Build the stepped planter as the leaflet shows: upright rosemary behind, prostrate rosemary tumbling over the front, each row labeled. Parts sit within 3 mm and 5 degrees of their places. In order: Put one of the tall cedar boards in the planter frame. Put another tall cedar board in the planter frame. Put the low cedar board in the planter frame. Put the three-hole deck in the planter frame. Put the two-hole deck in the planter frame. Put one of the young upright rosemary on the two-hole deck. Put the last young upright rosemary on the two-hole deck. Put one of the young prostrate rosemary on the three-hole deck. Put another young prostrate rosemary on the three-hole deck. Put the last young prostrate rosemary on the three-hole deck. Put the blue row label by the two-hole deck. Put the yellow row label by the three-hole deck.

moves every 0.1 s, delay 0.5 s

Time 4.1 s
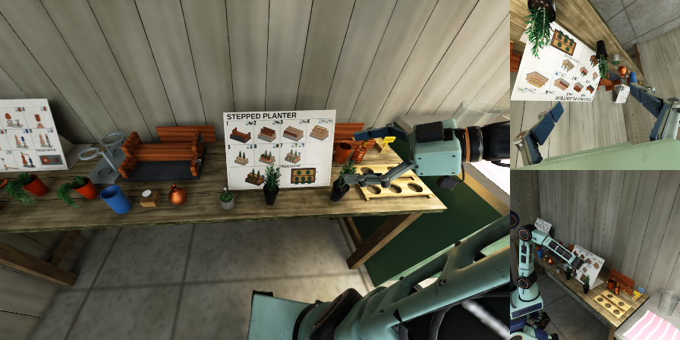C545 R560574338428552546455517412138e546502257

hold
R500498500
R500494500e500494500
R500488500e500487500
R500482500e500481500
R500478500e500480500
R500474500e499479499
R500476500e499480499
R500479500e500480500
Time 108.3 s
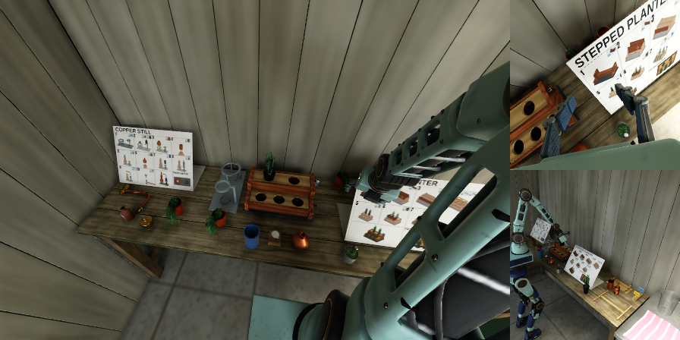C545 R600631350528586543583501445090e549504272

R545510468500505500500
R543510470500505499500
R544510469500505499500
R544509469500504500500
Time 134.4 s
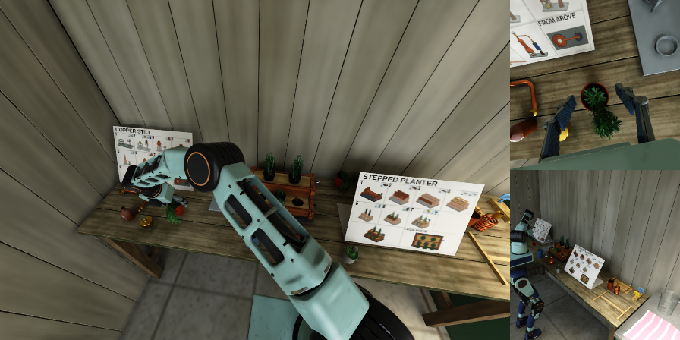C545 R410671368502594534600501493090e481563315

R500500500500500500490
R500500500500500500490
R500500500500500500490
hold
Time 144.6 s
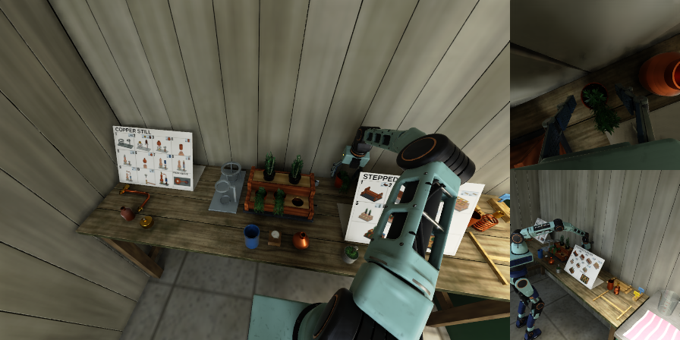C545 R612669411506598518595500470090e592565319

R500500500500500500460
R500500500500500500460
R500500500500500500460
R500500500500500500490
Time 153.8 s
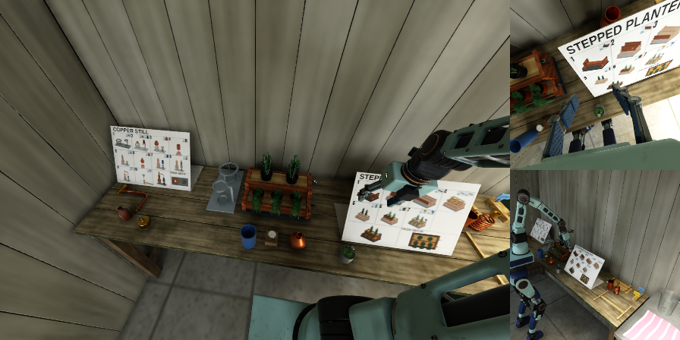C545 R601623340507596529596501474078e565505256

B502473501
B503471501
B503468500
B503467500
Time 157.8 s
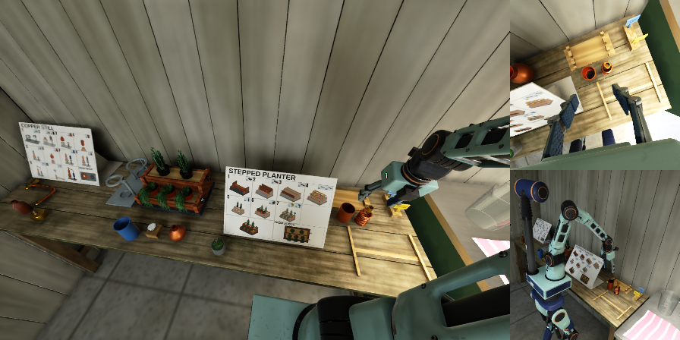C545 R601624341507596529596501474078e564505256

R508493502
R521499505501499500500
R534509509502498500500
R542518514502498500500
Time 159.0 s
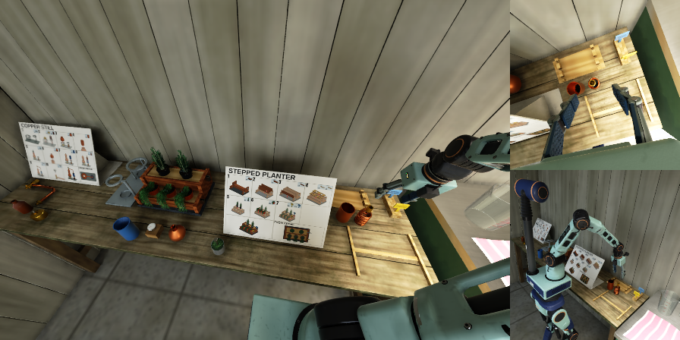C545 R624631349506595532597501477078e587516260

R539523529
R537524528502499498500
R533524527503498498500
R525521521
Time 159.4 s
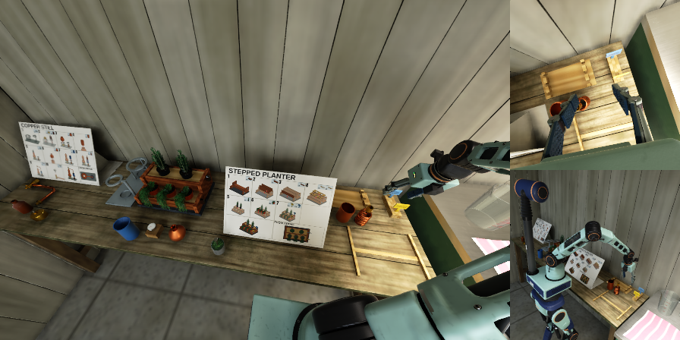C545 R642641361506594534598501481078e603531269

R515517515
R507510509
R502506505
R501502502
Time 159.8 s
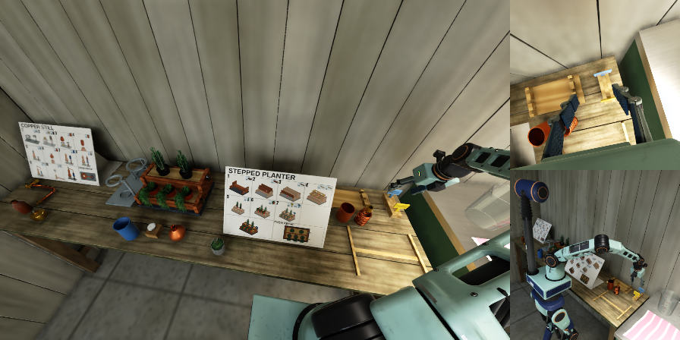C545 R660652374505593537599501485078e615555280

hold
hold
hold
R500509504
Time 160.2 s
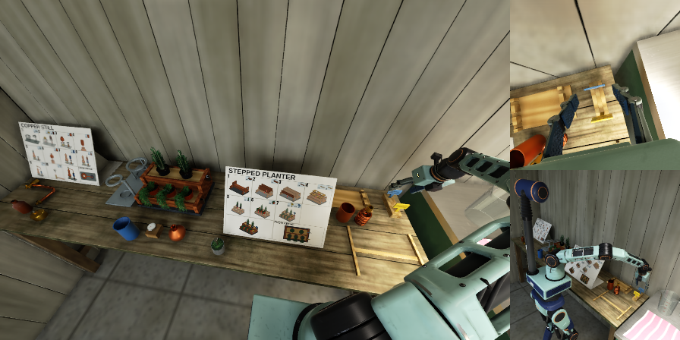C545 R665659380505592538599501485078e617562284

R500518508501501500500
R500522510
R501518509
R501513506
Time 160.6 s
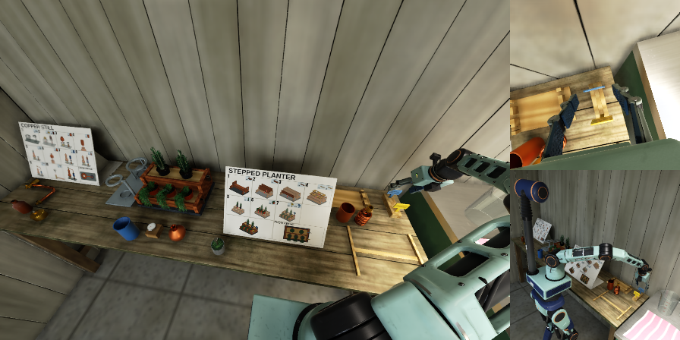C545 R665659380506592538599500485078e617562285

R501508504
R501504502
hold
hold
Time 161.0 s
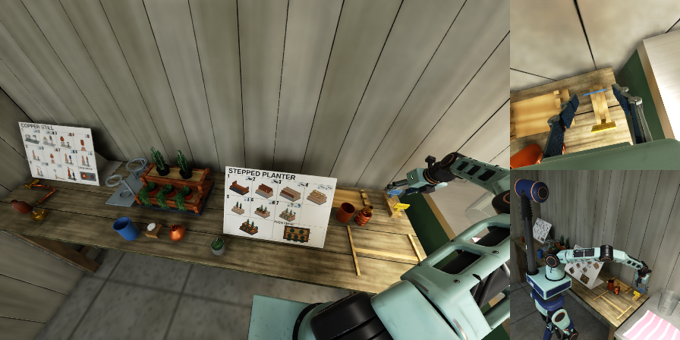C545 R665666383506592539599500484078e617567287

R500500499500500500460
R500500499500500500460
R500500500500500500460
R500500500500500500460
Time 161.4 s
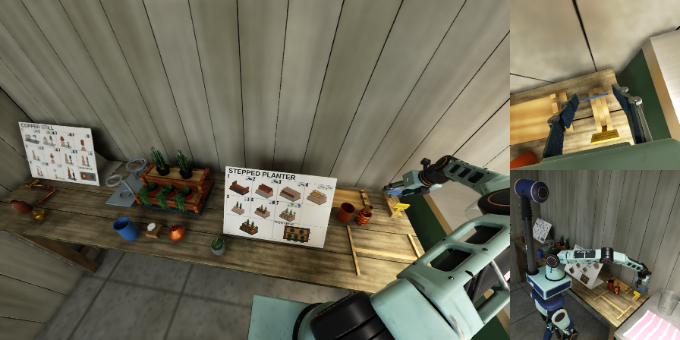C545 R666670385506592539599500484078e617571290

R500500500500500500460
R500500500500500500490
R500500500500500500490
R500500500500500500490
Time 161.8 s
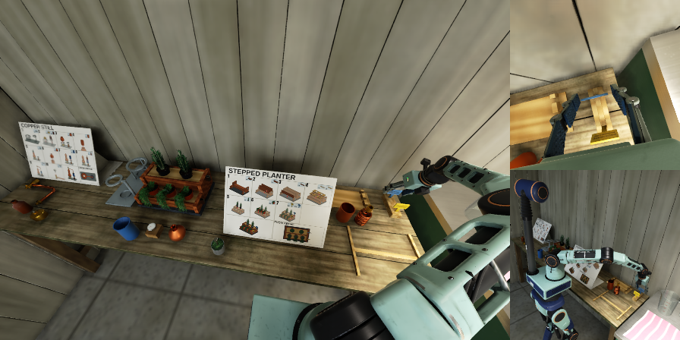C545 R666670385506592539599500484067e617571290

hold
hold
hold
hold
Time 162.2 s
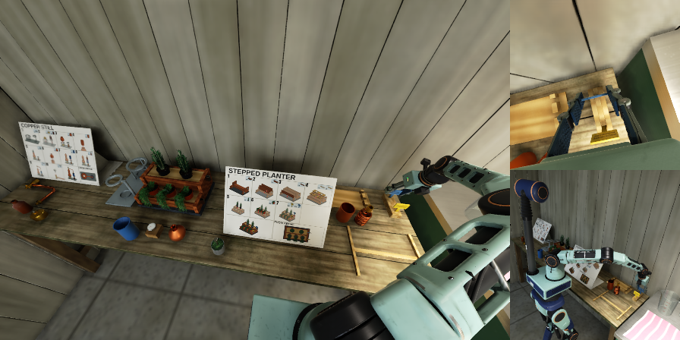C545 R666670385506592539599500484053e617571290

R500488500
R500474500
R500459500
R499452500499500500500e494476494
R496449500
R490453501
R478461502
R467469502
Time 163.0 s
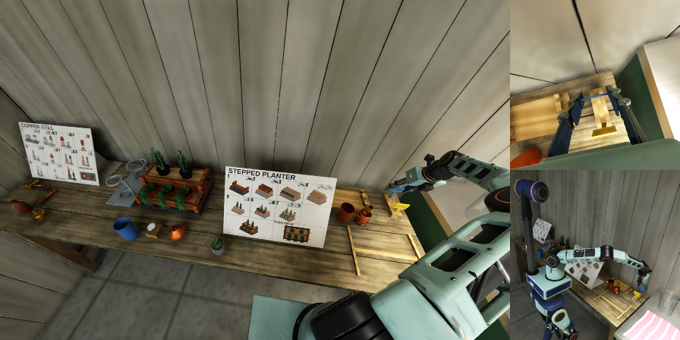C545 R666662385506592539599500484053e616567289

R456480503
R450489503
R446495504e481472496
R446498503
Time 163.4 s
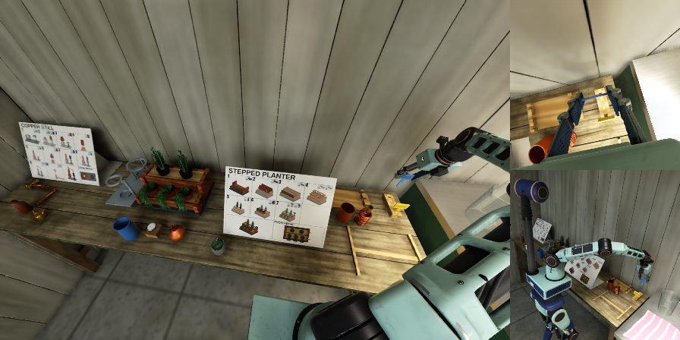C545 R661639385506592539599500484053e611552286

R447500503
R446500504
R447499504
R448499503
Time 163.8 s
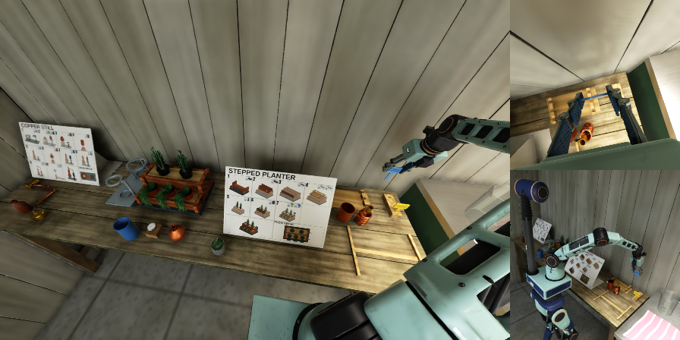C545 R643633386507592539599499484053e605540284

R447500503
R447499504e475486507
R446499504e475488507
R447499503
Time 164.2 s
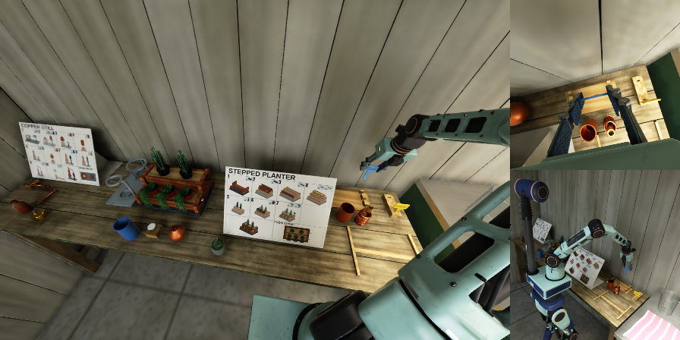C545 R620633388507592539599500484053e595530284

R446500503
R446499504
R446499504
R449499504
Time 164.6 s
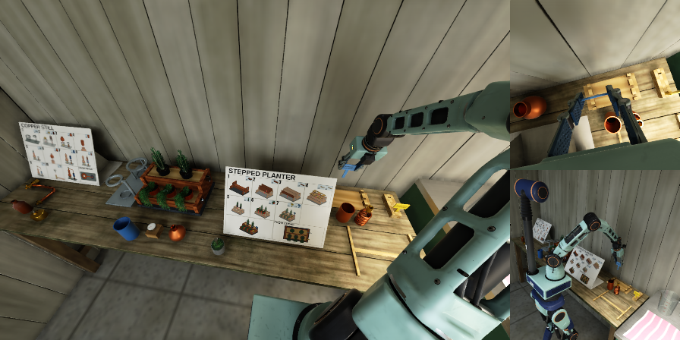C545 R596633390507592539599500484053e583522288

R449500503
R447499503
R446499504e476498509
R448499504e478500509
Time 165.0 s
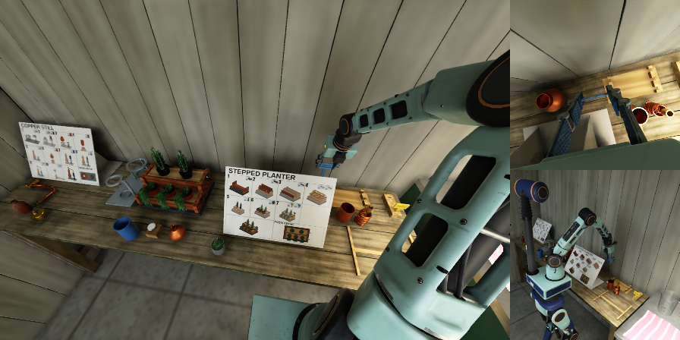C545 R573632391506592539599500484053e571517291

R447500504e477502510
R447499504e476503510
R446499504e476504511
R448500503e477505511
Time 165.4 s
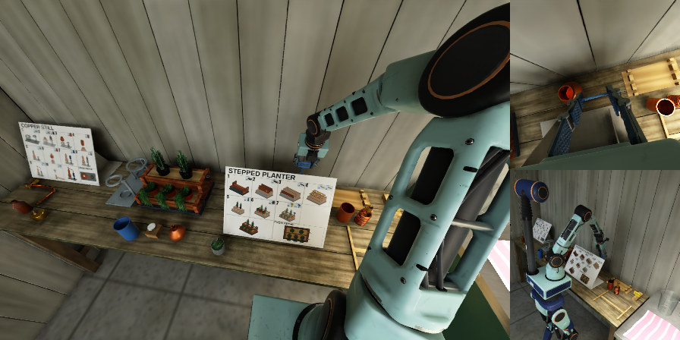C545 R549632392506592539599500484053e558515295

R447499504e476506511
R446499504e476508512
R447499504e476509513
R448499504501500500500e476511512
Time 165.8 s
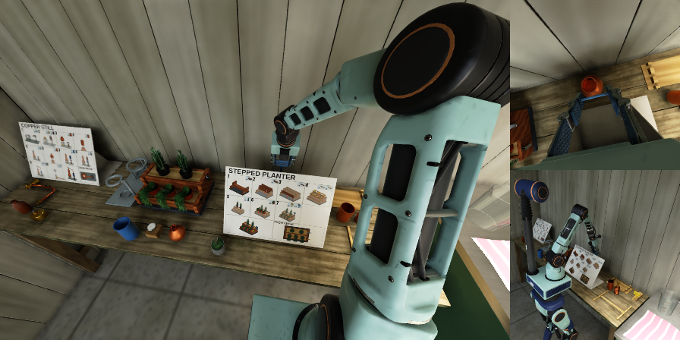C545 R526632394506592538599500484053e548516299

R448499504
R447500504
R446499504
R448499504
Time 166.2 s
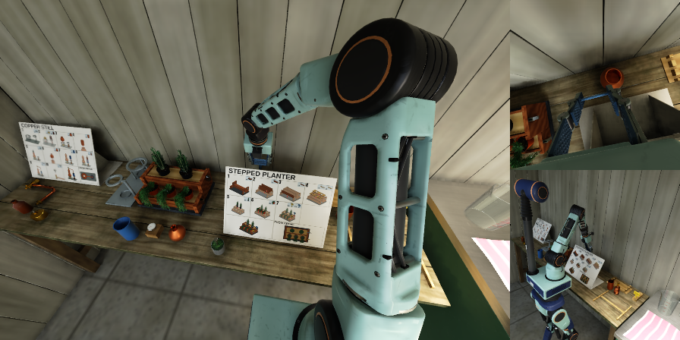C545 R503631396506592538599500484053e537518305

R447499504
R446501504
R447505504
R453508504
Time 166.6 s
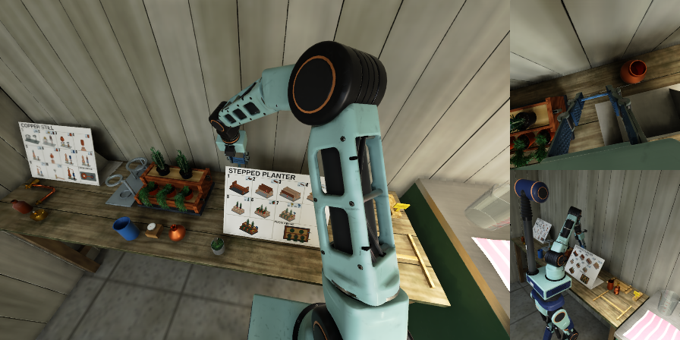C545 R479631397507592538599500484053e526524310

R465511503501500501500e478523509
R480513502
R491510501
R497507500
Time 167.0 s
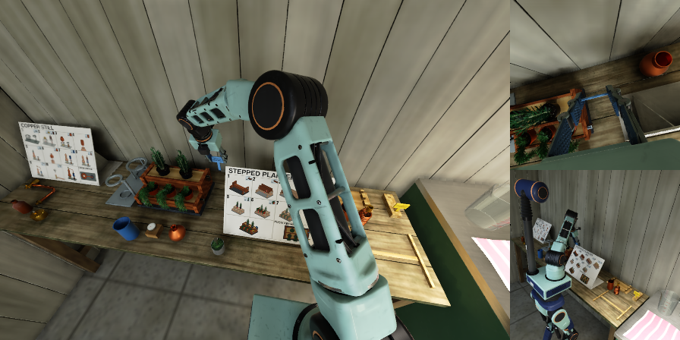C545 R456631399507592538599500484053e513532315

hold
R500502500
R500500500
hold
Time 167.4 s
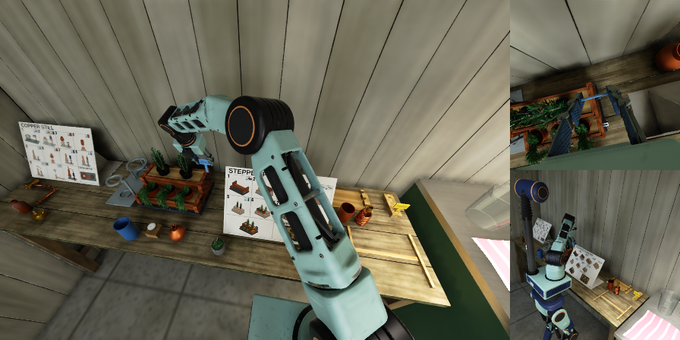C545 R443636399506592539599500484053e502542318

hold
R501501499499500500500
R501502497497500500500
R501503496497500500500
R500504496498500500500
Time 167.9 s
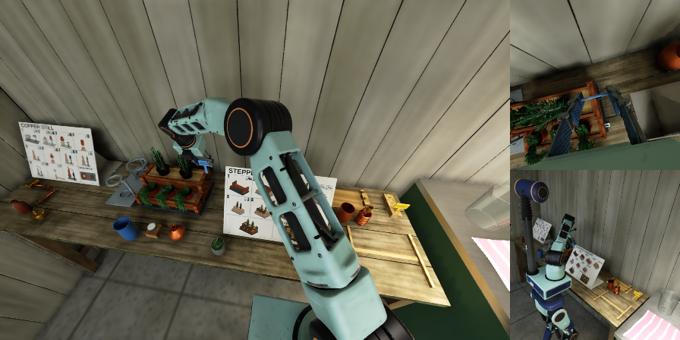C545 R443637400506592539599501484053e502543319

R500505498
R500506499
R500506500
R500505500
R500505500
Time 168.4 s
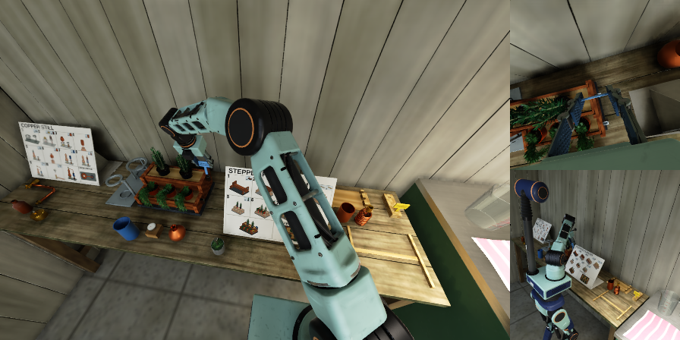C545 R443638398506593536599500484053e502544319

R500505500
R500505500
R500505500
R500505500
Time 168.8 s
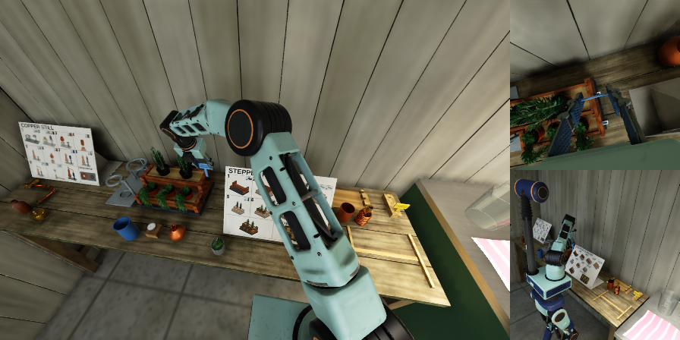C545 R443641398506593535599500484053e502545320

R500505499
R500505500
R500505500
R500505500
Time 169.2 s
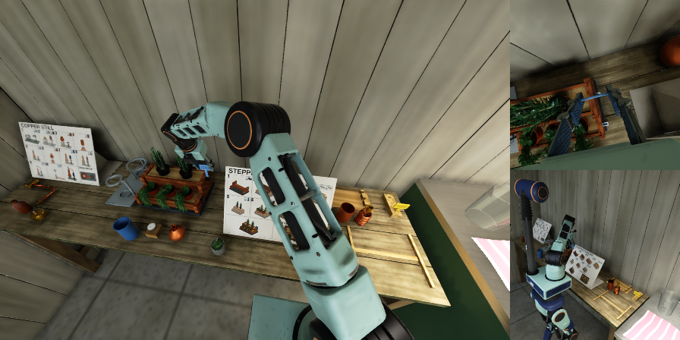C545 R443643398506593536599500484053e502545320

R500505499
R500504500
R500502500
R500501500
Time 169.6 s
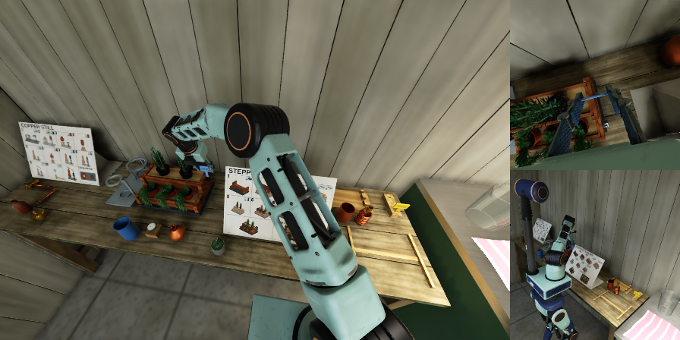C545 R443645398506593536599500484053e501546320

hold
hold
R500501500499500500513
hold
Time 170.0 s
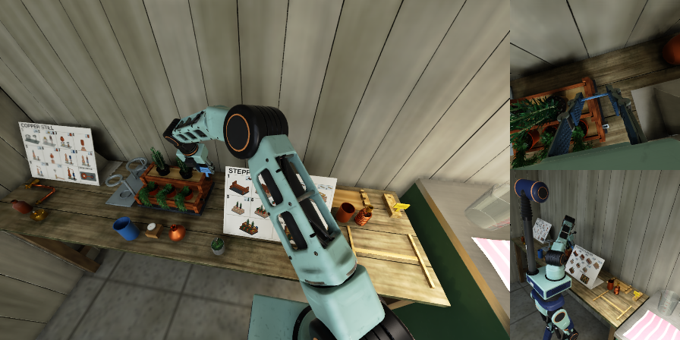C545 R443647398506593536599500484053e501547321

hold
hold
R500495498
R499485494
R501477492
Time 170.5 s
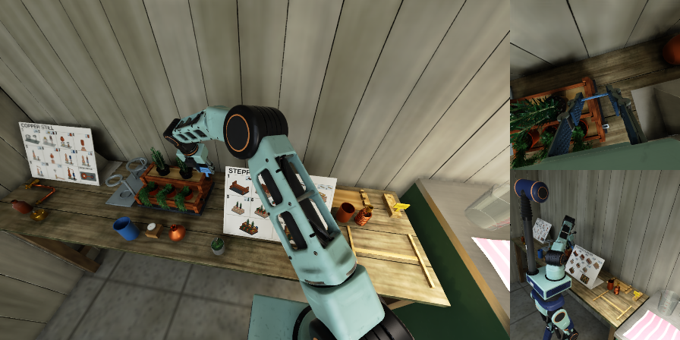C545 R443647398506593535599500484055e501547321

R506475491
R518477492500500500500
R534480495
R546484497500500500512e534473492
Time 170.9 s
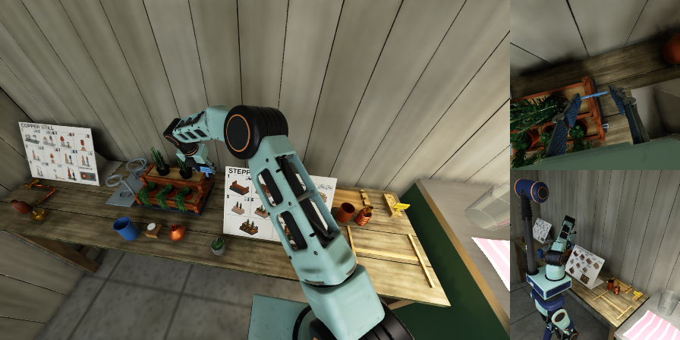C545 R443647398506594535599500484066e501547321

R551490499
R552494500
R553495501
R553495501
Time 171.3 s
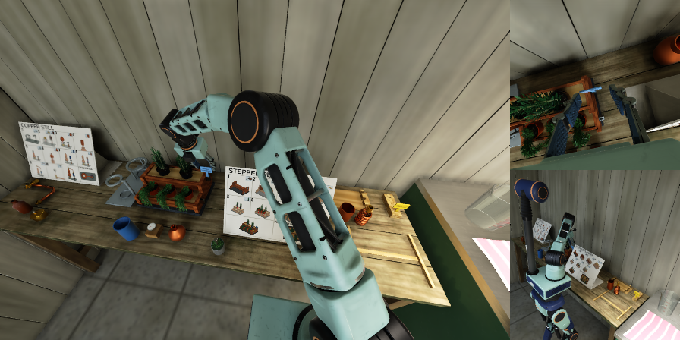C545 R446637394506593535599500484066e505538317

R552495501
R551495501499500500500
R552495501
R554495501
